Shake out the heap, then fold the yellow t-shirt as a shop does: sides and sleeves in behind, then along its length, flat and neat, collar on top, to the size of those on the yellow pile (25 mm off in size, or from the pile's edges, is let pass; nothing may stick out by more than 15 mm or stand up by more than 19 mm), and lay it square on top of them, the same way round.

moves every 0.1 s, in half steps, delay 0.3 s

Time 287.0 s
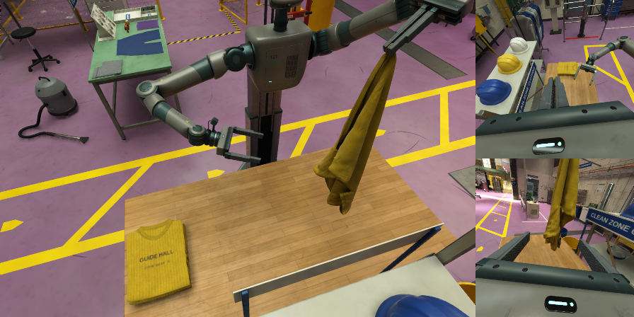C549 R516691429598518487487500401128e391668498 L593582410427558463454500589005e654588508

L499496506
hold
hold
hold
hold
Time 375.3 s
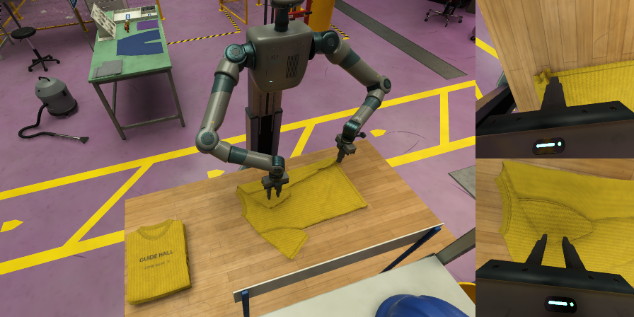C549 R535796436500600500596500529040e456700451 L639801501500600500529500404000e690714567

R482504538 L497498514500500500540
R477504549 L495498518
R473506556 L495498522
R471506559 L495498522
R471508559 L495498522
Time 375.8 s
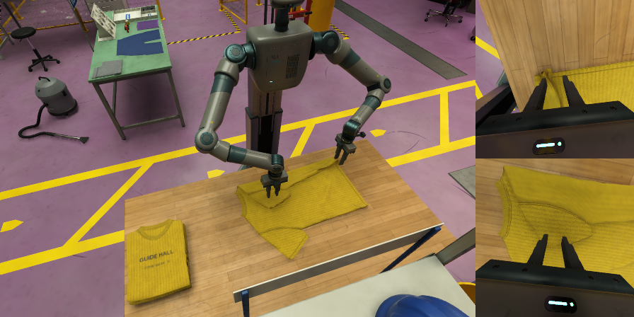C549 R534796440500600500596500529036e455700451 L639801502500600500530500404042e690714567

R472508562 L496498521
R471508559 L496498521
R472508562501500498500 L496498521500498500500
R472508562 L495498522
R473508560 L495498522500498500497
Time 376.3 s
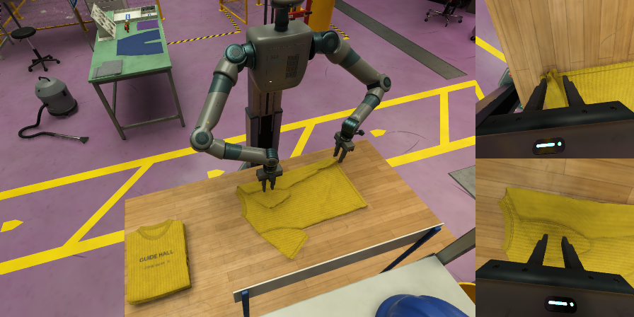C549 R529798450500600500596500529036e449702455 L639801505500600500529500404042e691713570

R476514560 L497504519
R478522556 L496512516
R482534547 L496526512
R487540538 L495534509
R492540525 L497538505
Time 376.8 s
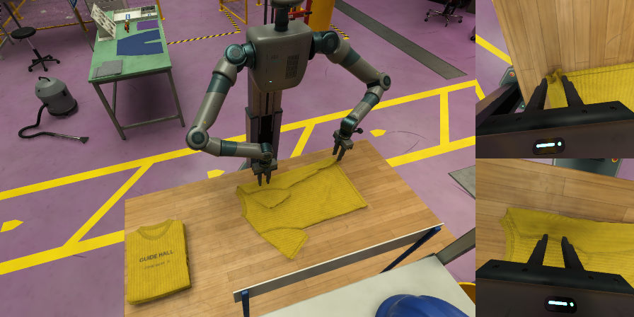C549 R523800462500600500596500529036e443705459 L638801510500600500530500405039e691713573

R494534515 L499534502
R496522507 L499524502
hold
R498504504 L498504504501500498497
L499500502500500500509
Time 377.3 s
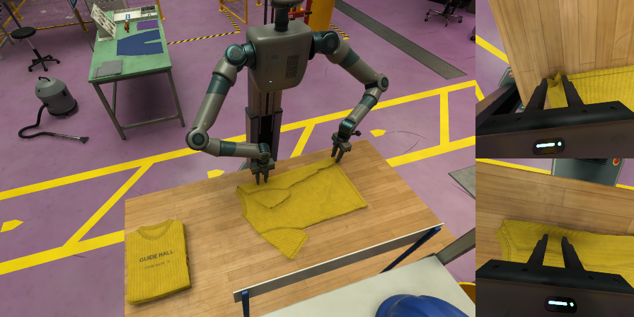C549 R521807468500600501596500529036e442709462 L638807511500600500530500405039e690715574

hold
hold
hold
hold
L499500502501502498494
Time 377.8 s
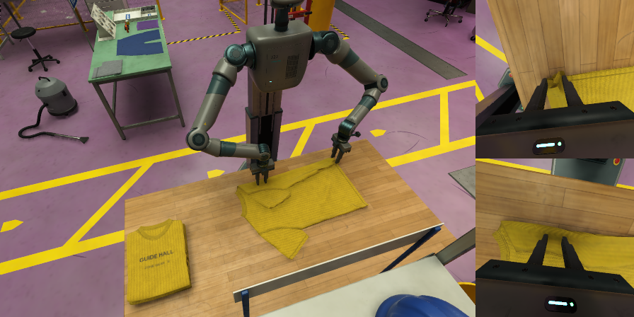C549 R521808468500600500596500529036e442710463 L638809511500600500530500405038e689716574

L497502501
L498504499
L498504499
hold
hold
hold
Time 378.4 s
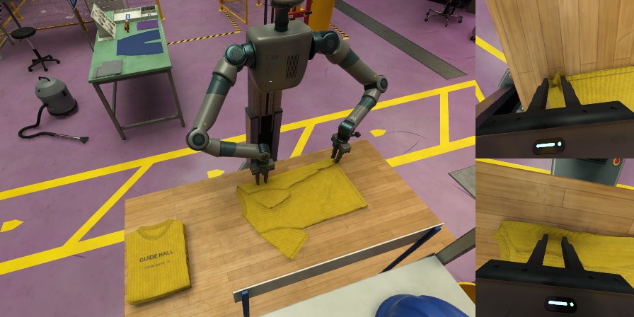C549 R521808469500600501596500529036e442710463 L638809510500600500529500404032e689717573

hold
L499500502
L499502502
L499504502
L499506502
L499506502
L499508502499500502500
L499508502
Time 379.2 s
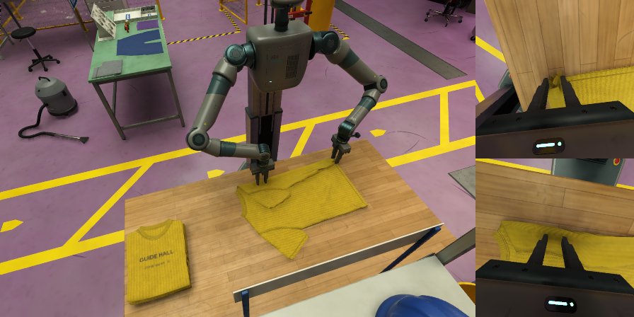C549 R521808468500600501596500529036e442710463 L638810510501600500529500404032e688717573

L499508502
L499498502500500500500
hold
hold
hold
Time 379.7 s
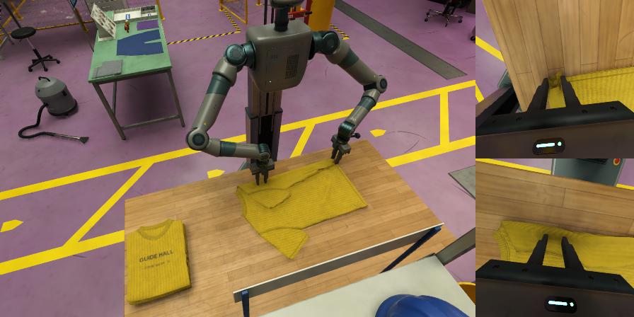C549 R521808469500600500596500529036e442710463 L638811510500600500529500404032e688717573

hold
hold
L500500500500500500507
L500500496500500500513
L501500494
L500500491500500500506
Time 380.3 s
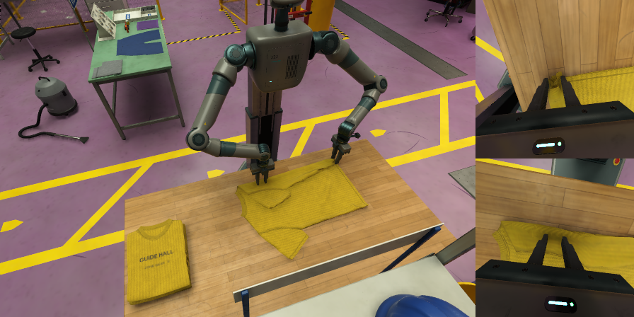C549 R521808469500600501596500529036e442710463 L638811510500600500529500404032e688717573

L500500491
L500500491500500500506
L503500490
L503500490500500500506
L503500490
